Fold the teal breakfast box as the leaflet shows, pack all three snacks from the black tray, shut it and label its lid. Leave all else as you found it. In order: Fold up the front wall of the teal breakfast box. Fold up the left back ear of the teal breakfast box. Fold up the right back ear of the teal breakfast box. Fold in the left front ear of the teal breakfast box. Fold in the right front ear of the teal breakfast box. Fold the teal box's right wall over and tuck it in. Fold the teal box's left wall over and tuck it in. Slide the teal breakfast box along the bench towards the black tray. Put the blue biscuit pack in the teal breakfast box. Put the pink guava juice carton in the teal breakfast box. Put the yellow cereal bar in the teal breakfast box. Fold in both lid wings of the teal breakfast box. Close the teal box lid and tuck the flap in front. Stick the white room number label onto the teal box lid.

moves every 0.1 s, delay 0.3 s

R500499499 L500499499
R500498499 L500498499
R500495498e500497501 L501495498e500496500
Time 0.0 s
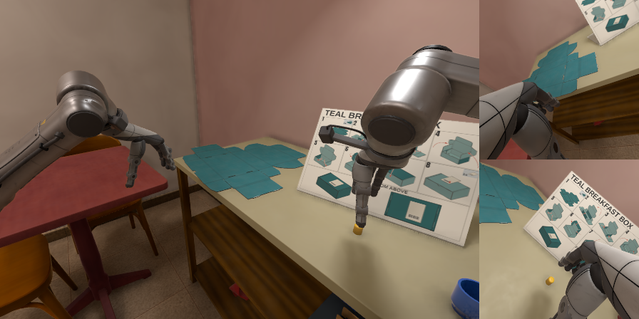C522 R560565344500600500549500587103t509490633i525612635m507613635r489613631e617523269 L442564376500600500451500413104t509510633i525388635m506387635r489387631e372568315 E530522

R501491498e500493501 L501491498e500492500
R501488498e500489501 L500487498e500488500
R500485499e499486501 L500483499e500484500
R500480499e499483501 L500480499e500481501
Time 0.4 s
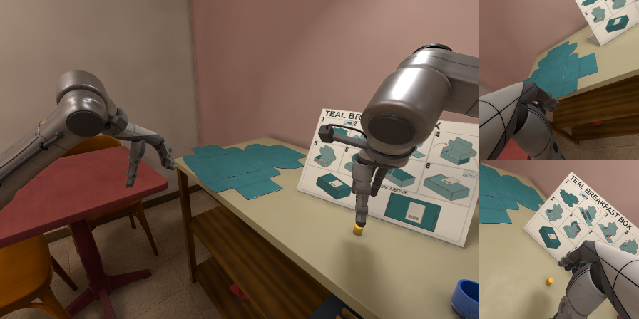C522 R560565344500600500549500587103t509490633i525612635m507613635r489613631e617523269 L442564376500600500451500413104t509510633i525388635m506387635r489387631e372568315 E530522

R500476499e499481501 L500477498e501478501
R501475498e499479501 L500474498e500476501
R501475498e499478501 L501474499e500475501
R500476499e499478501 L501476499e500477501
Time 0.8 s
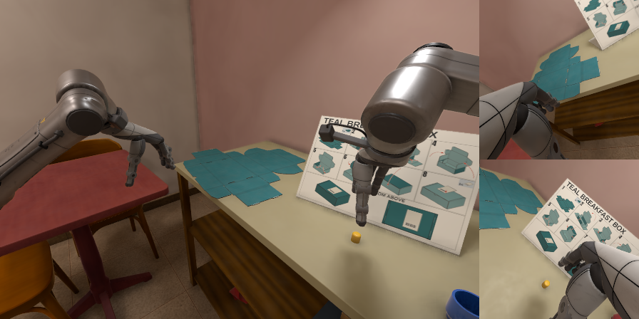C522 R560564344500600500550500587103t509490633i525612635m507613635r489613631e617524269 L442563376500600500451500413104t509510633i525388635m506387635r489387631e372568315 E530522

R500479499e499480501 L500478498e500479500
R500481498e500482501 L500481498e500481500
R500480498e500482501 L500480499e500480500
R500478499e499481501 L500478499e500479500
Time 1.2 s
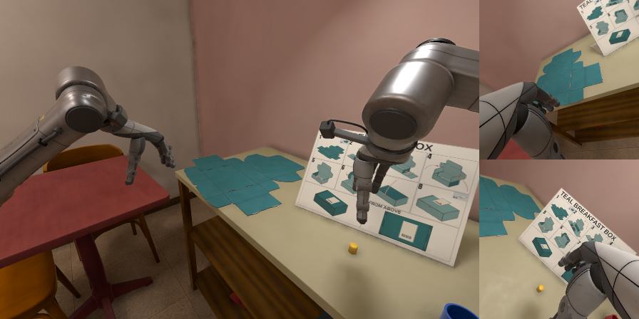C522 R560563344500600500550500587103t509490633i525612635m507613635r489613631e616523268 L442562376500600500451500413104t509510633i525388635m506387635r489387631e372567316 E530522

R501481499e499482501 L500480498e500481500
R501482498e500483501 L500481498e500482500
R500481498e500483502 L501481498e500481500
R500478498e499481502 L501478498e500479501
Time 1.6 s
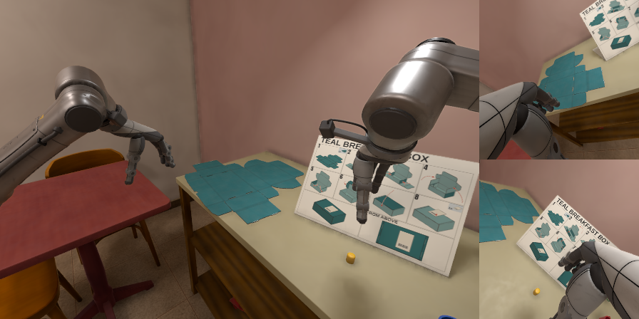C522 R560563344500600500550500587103t509490633i525612635m507613635r489613631e616523268 L442562376500600500451500413104t509510633i525388635m506387635r489387631e372567315 E530522

R500479499e499480501 L500478499e501479501
R501480499e499481501 L500479499e500480500
R501480498e500482501 L500480498e500480500
R500478498e499481501 L501478498e500479500
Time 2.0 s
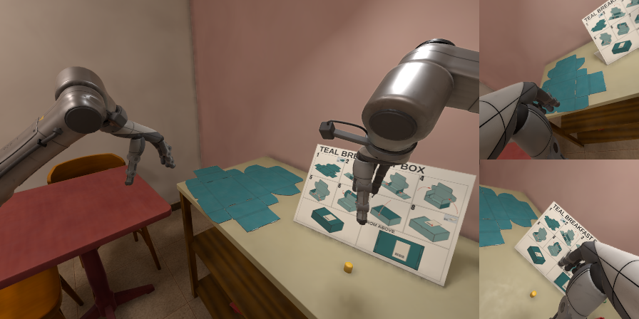C522 R560563344500600500549500587103t509490633i525612635m507613635r489613631e617523268 L442562376500600500451500413104t509510633i525388635m506387635r489387631e372567315 E530522

R500480498e499482502 L501480498e500481501
R500479499e499481502 L500479498e500480500
R500479499e500481502 L500479499e500479500
R500477498e499479501 L500476499e500477501
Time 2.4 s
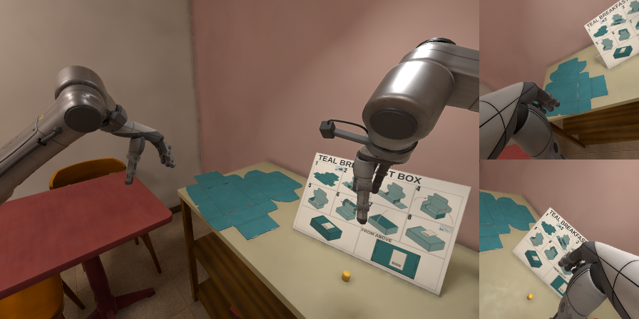C522 R560563344500600500550500587103t509490633i525612635m507613635r489613631e617523268 L442562376500600500451500413104t509510633i525388635m506387635r489387631e372567315 E530522

R501478498e499480501 L500478498e500479501
R501480498e500482501 L500480498e500480500
R501480498e500482501 L501480498e500480500
R500480499e499481501 L501479498e500479501
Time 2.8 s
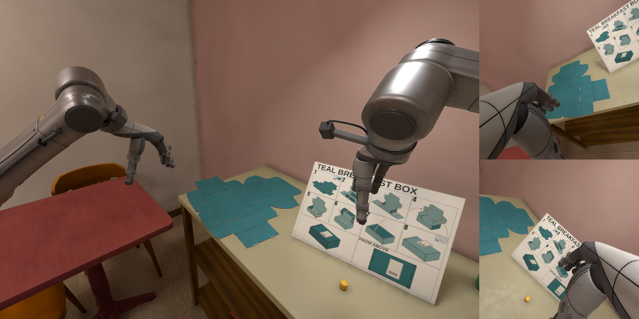C522 R560563344500600500549500587103t509490633i525612635m507613635r489613631e616522268 L442562376500600500451500413104t509510633i525388635m506387635r489387631e372566315 E530522

R500480499e499481501 L500479498e500480501
R500480498e499482502 L500480498e500481500
R500479498e500482502 L500479498e500480500
R501478498e499480501 L501477498e500478501
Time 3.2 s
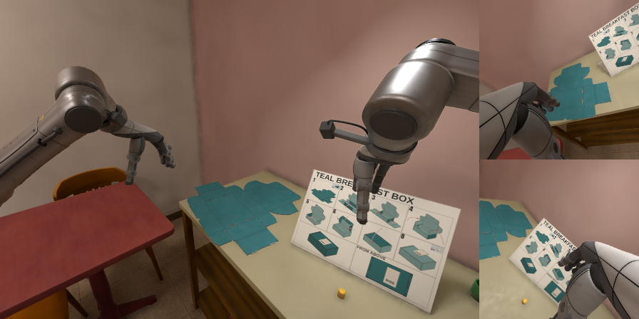C522 R560563344500600500550500587103t509490633i525612635m507613635r489613631e617523268 L442562376500600500451500413104t509510633i525388635m506387635r489387631e372567315 E530522

R501479498e499481501 L501479498e500479501
R501480498e499482502 L500480498e500480500
R500481498e500482502 L500480499e500480500
R500483498e500482502 L500482499e500482500
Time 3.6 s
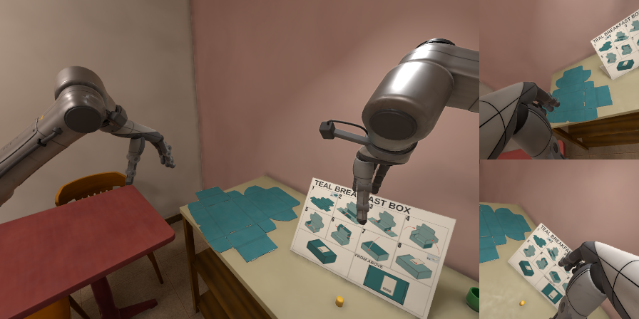C522 R560563344500600500550500587103t509490633i525612635m507613635r489613631e617523268 L442562376500600500451500413104t509510633i525388635m506387635r489387631e372567315 E530522

R500486499e500485502 L501486498e500486500
R501490499e500491502 L501490498e500490500
R501494498e499495501 L500494498
Re499500501
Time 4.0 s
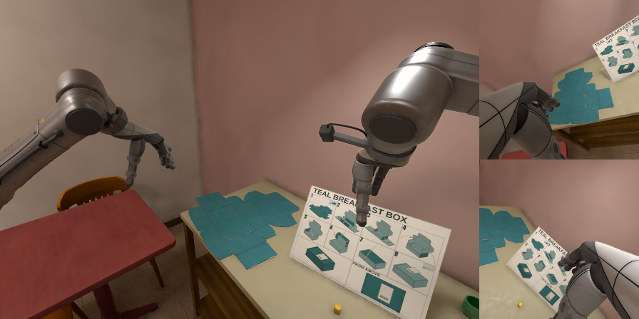C522 R560564343500600500549500587103t509490633i525612635m507613635r489613631e617522268 L442563376500600500451500413104t509510633i525388635m506387635r489387631e372567315 E530522

hold
hold
L501498498
R500499498
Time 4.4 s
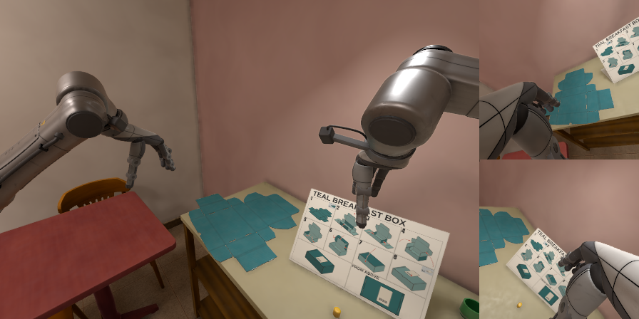C522 R560565343500600500549500587103t509490633i525612635m507613635r489613631e617523268 L442564376500600500451500413104t509510633i525388635m506387635r489387631e372568315 E530522

E495501
E477506
E449512
E417520
E388527
E364533
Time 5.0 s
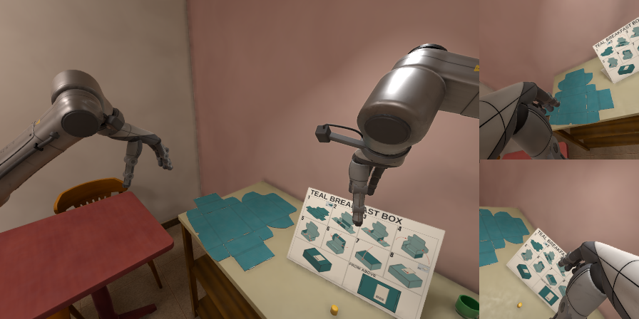C523 R557565345500600500547500588103t509490633i525612635m507613635r489613631e616523272 L438564375500600500453500412104t509510633i525388635m506387635r489387631e369568312 E528522

E349537
E343539
E348538
E361534
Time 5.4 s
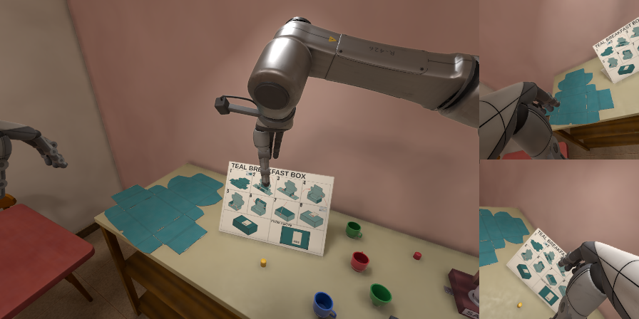C528 R513563358500600500514500599103t509490633i525612635m507613635r489613631e593521309 L391562345500600500486500401104t509510633i525388635m506387635r489387631e348566263 E508527

E384528
E413521
E448513
hold
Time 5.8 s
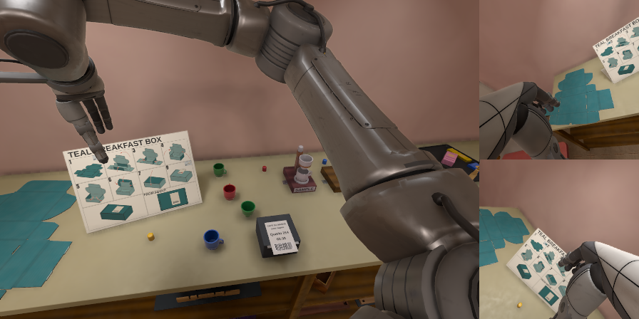C538 R420558334500600500444500583103t509490633i525612635m507613635r489613631e513516352 L339558242500600500556500417104t509510633i525388635m506387635r489387631e362561152 E466538

hold
hold
hold
hold
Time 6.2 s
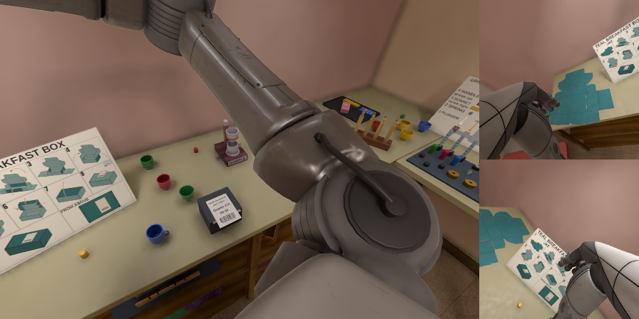C542 R392557307500600500422500563103t509490633i525612635m507613635r489613631e475515351 L341556195500600500578500437104t509510633i525388635m506387635r489387631e390560116 E449542

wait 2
E510501
E529502
E556505
E585507
E611510
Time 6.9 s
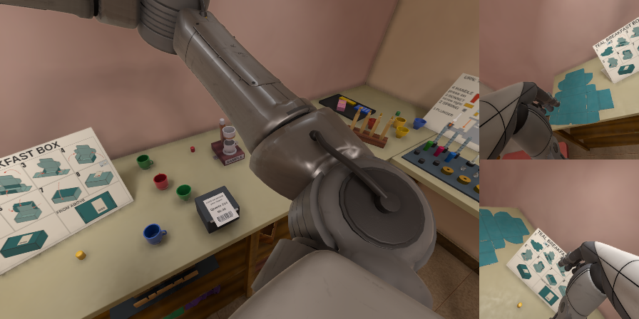C542 R392557306500600500422500562103t509490633i525612635m507613635r489613631e475515351 L341556195500600500578500438104t509510633i525388635m506387635r489387631e391560116 E449542

E634512
E652513
E664514
E670515
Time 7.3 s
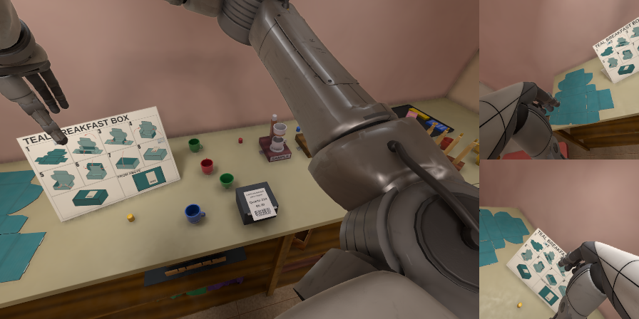C544 R421556336500600500445500583103t509490633i525612635m507613635r489613631e514514353 L339555245500600500555500417104t509510633i525388635m506387635r489387631e362559155 E466544

E670515
E664514
E651513
E633512
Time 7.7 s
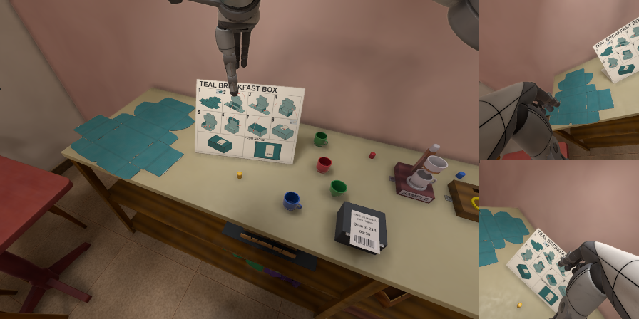C547 R507555361500600500510500599103t509490633i525612635m507613635r489613631e589513315 L386554343500600500490500401104t509510633i525388635m506387635r489387631e346558259 E506547

E610510
E583507
E553505
hold
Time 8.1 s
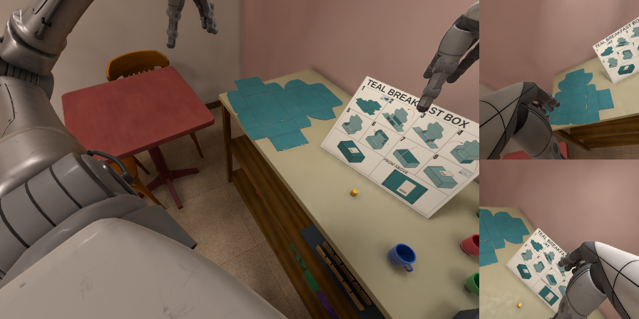C551 R588553327500600500570500571103t509490633i525612635m507613635r489613631e624511240 L482553389500600500430500429104t509510633i525388635m506387635r489387631e399556348 E544550

hold
hold
hold
hold
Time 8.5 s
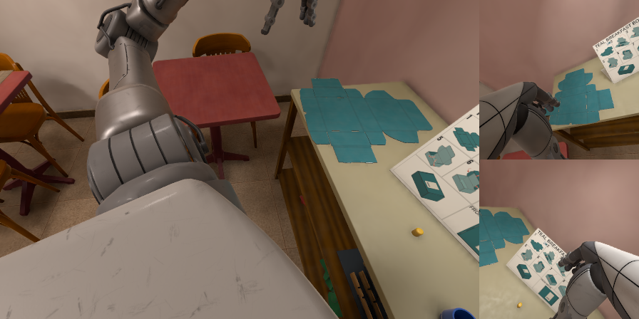C552 R613553297500600500588500548103t509490633i525612635m507613635r489613631e622511204 L529552387500600500412500452104t509510633i525388635m506387635r489387631e437556372 E561552

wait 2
B501502500
B503507500
B506513499
B509520499
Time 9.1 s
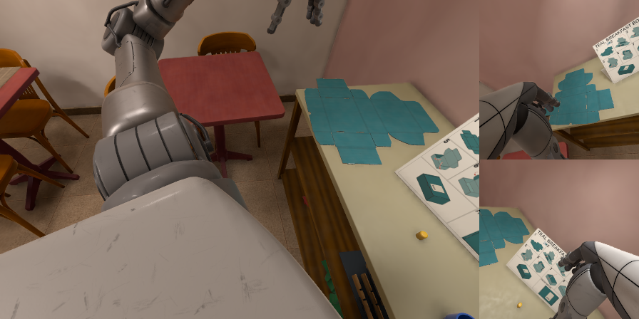C552 R614553296500600500588500547103t509490633i525612635m507613635r489613631e621511202 L531552387500600500412500453104t509510633i525388635m506387635r489387631e439556373 E562552

B512526499
B515533498
B518538498
B521544498
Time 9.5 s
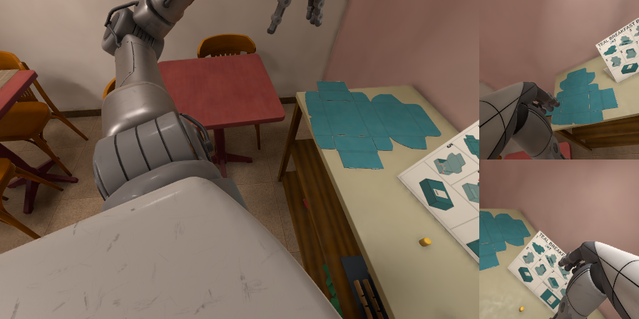C552 R614553296500600500588500547103t509490633i525612635m507613635r489613631e621511202 L531552387500600500412500453104t509510633i525388635m506387635r489387631e439556372 E562552

B523548498
B524552497
B526556497
B528559497
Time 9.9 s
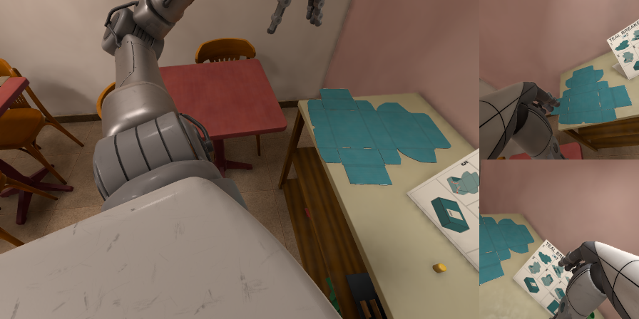C552 R614553296500600500588500547103t509490633i525612635m507613635r489613631e621511200 L531552387500600500412500453104t509510633i525388635m506387635r489387631e439556371 E562552

B529561498
B529563497
B529564497
B530565497
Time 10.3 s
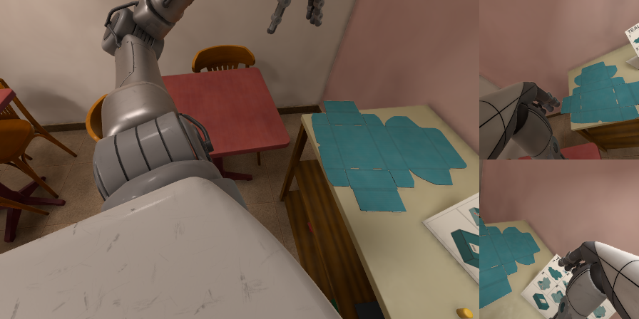C552 R614553296500600500588500547103t509490633i525612635m507613635r489613631e621511203 L531552387500600500412500453104t509510633i525388635m506387635r489387631e439556373 E562552

B530564497
R500499498 B529563497
B528561497
B527558497
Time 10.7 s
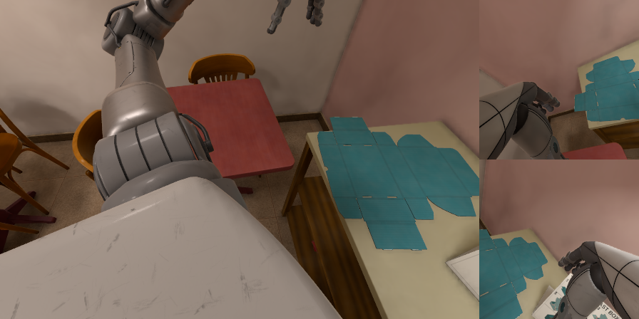C552 R614553296500600500588500547103t509490633i525612635m507613635r489613631e622511198 L531552387500600500412500453104t509510633i525388635m506387635r489387631e439556369 E562552

B526555497
B524551498
B522546498
B520541498
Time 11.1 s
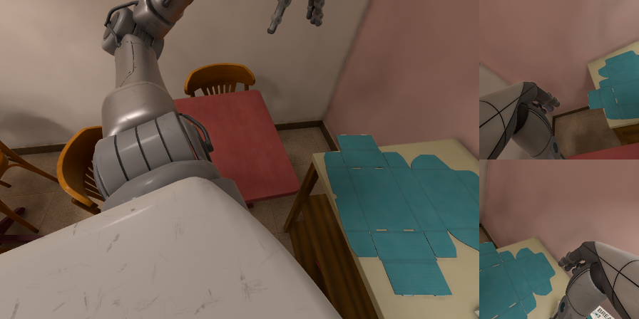C552 R614553296500600500588500547103t509490633i525612635m507613635r489613631e622511198 L531552387500600500412500453104t509510633i525388635m506387635r489387631e439556369 E562552

B517537498
B514531499
B511524499
B508518499
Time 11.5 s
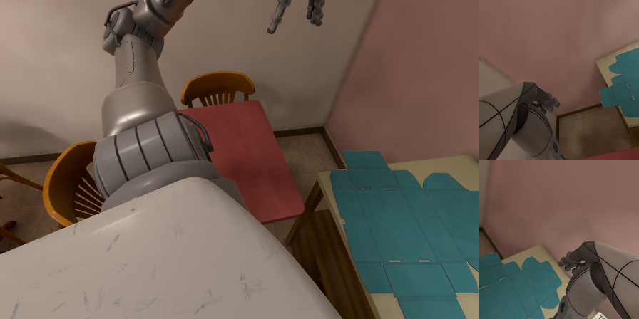C553 R614553295500600500588500547103t509490633i525612635m507613635r489613631e621511199 L531552386500600500412500453104t509510633i525388635m506387635r489387631e439556370 E562552

B505512499
hold
hold
hold
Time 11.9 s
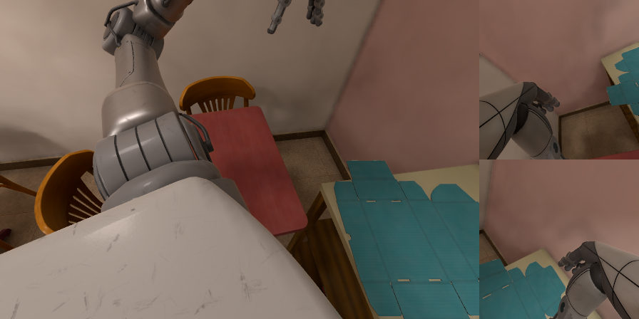C553 R614553295500600500588500547103t509490633i525612635m507613635r489613631e621511201 L531552386500600499412500453104t509510633i525388635m506387635r489387631e439556372 E562552

hold
hold
hold
hold
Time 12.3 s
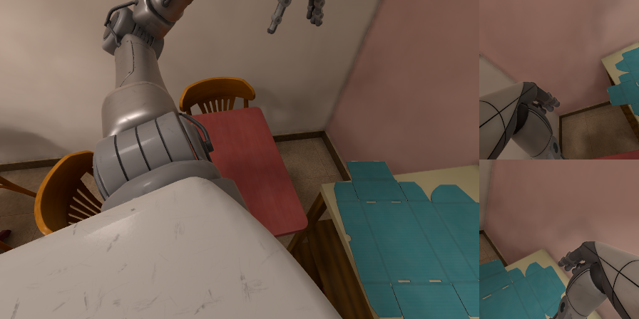C552 R614553296500600500588500547103t509490633i525612635m507613635r489613631e621511202 L531552387500600500412500453104t509510633i525388635m506387635r489387631e439556373 E562552

hold
hold
E494500
E474500
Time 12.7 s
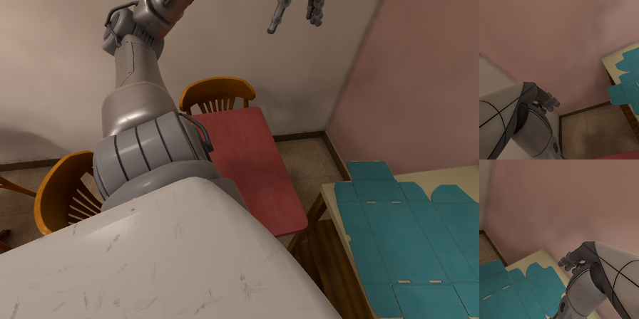C552 R614553296500600500588500547103t509490633i525612635m507613635r489613631e621511202 L531552387500600499412500453104t509510633i525388635m506387635r489387631e439556373 E562552

E442500
E408500
E380500
L500499498 E363500
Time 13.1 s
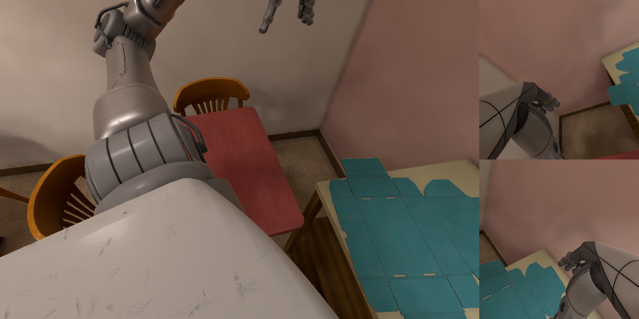C552 R610553302500600500586500552103t509490633i525612635m507613635r489613631e623511209 L522552388500600500414500448104t509510633i525388635m506387635r489387631e431556369 E559552

E361500
E373500
E398500
E434500
